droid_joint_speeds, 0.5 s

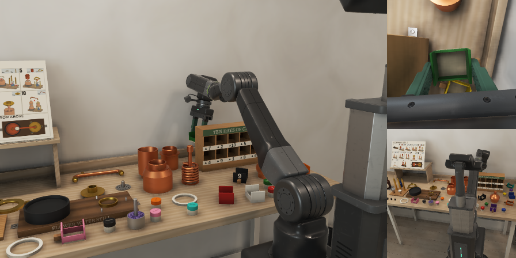R joints 0 58 26 15 98 -99, 756 -6 133, -5 25 -97, 98 19 0, 57. Torso joints 312. Base. Camera -600 622 506, 89 -40 -23, -41 -91 0

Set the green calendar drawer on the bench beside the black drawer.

[0.00, 0.00, -0.05, 0.00, 0.05, 0.01, 0.51, 0.000, 0.000, 0.000, 0.000]
